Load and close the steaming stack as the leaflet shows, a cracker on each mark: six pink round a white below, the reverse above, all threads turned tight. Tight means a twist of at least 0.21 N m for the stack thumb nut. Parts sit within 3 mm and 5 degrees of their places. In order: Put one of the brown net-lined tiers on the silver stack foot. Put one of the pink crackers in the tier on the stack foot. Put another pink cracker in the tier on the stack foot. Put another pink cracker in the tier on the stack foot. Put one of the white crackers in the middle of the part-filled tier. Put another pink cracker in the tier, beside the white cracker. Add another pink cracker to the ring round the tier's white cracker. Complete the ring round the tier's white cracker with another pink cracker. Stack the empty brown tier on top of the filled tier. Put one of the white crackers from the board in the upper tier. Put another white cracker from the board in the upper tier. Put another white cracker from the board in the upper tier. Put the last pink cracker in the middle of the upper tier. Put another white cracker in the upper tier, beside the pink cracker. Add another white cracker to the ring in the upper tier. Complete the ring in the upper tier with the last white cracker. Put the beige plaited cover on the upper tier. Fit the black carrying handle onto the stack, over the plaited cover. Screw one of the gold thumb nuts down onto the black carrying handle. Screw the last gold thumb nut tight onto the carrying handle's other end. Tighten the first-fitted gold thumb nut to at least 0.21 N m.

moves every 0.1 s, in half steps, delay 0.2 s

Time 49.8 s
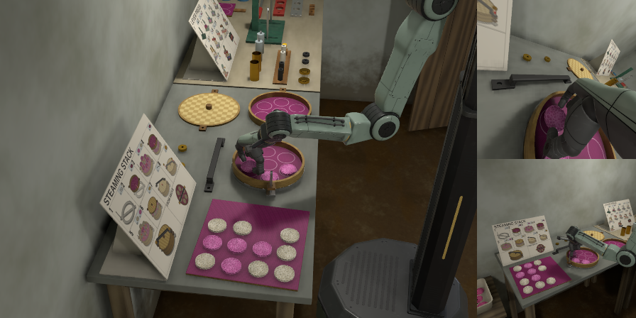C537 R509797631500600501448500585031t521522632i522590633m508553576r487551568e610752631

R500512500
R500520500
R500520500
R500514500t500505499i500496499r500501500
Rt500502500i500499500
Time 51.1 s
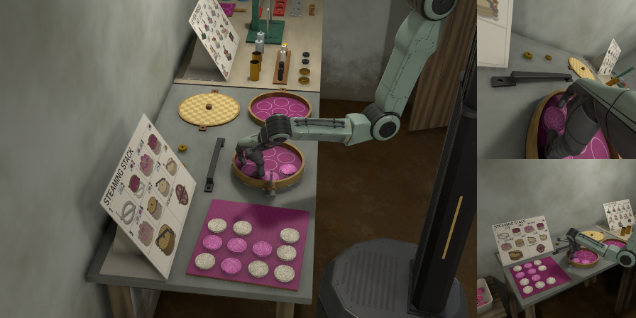C537 R508800631500600501447500585035t519519636i521594638m508553576r487550568e610752631

R501478498t500498504i499504505m500500505r500499505
R499458492i500503504m500499504r500500503
R496450463499502502500t500499502i500501502m500500504r500500503
R495456434498504499500t500499501m500500503
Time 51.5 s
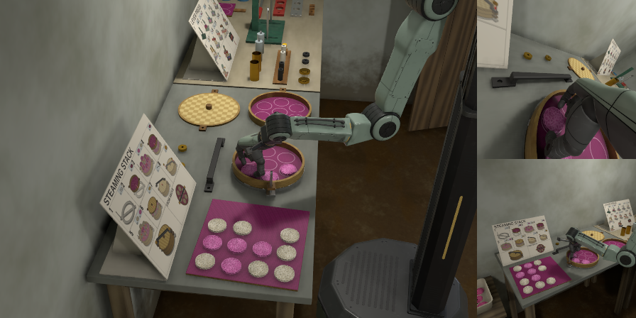C537 R509796630500600501448499585039t520517640i519597642m508553585r487548576e610752631

R493480414500506497500r500500502
R490500404501506498500t500499500m500500501
R492508403500506500500
R493508401498506499500
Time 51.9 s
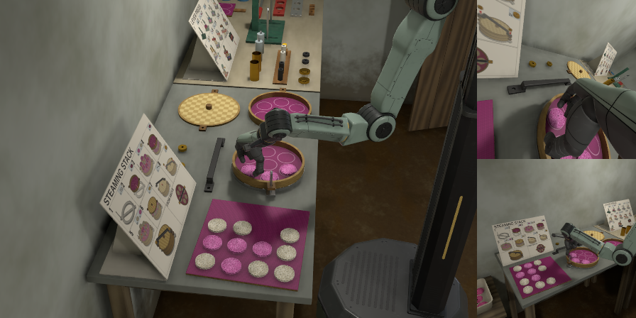C537 R507789618500600500450500587040t520516641i520597643m508552589r487549579e604750626

R493506401498506499500
R490506402499506502500
R490508402499508502500
R493508401498506499500
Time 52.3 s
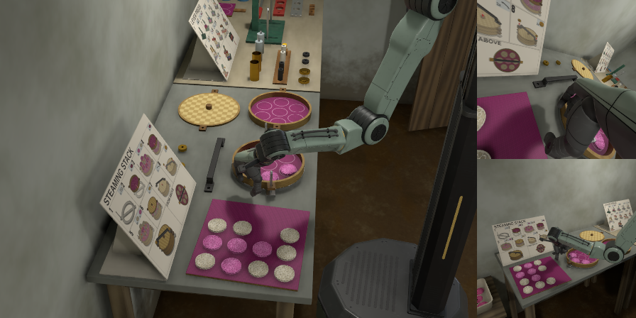C537 R505791593500600501455499589041t520515641i520597643m508553589r487548579e594743612

R493506404498506499500
R492508411498506499500
R493512432
R497514459497502500500
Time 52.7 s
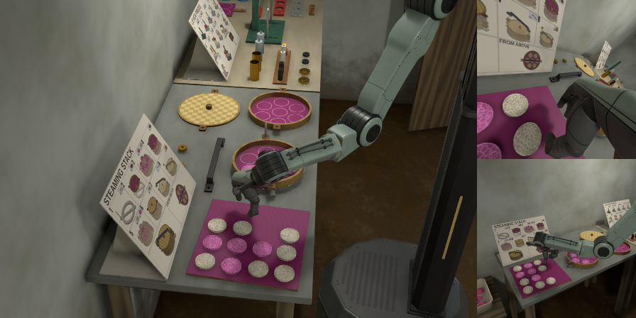C537 R504793575500600501459499591041t520515641i520597643m508553589r487548579e588737601

R500510482
hold
hold
hold
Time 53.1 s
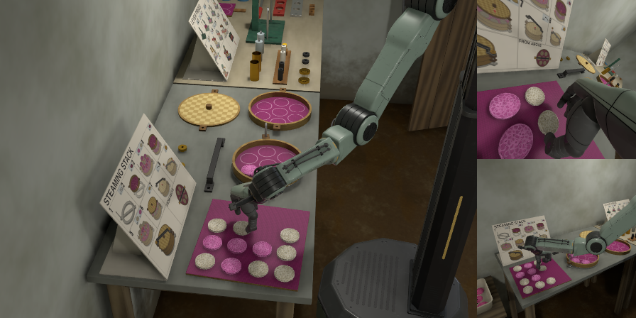C537 R503796564500600500461500592041t520515641i520597643m508553589r487548579e583730594

hold
hold
R497500500
hold
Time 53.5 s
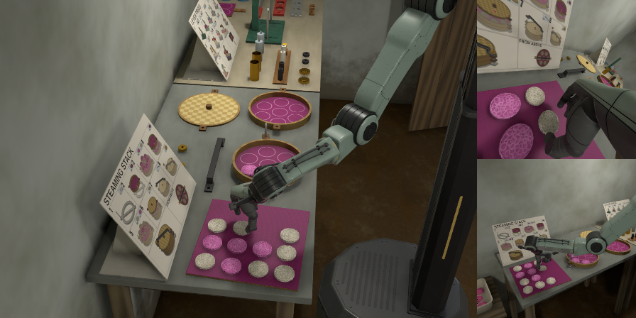C537 R503796564500600500461500592041t520515641i520597643m508553589r487548579e583730594

hold
hold
R502512501
R502524501
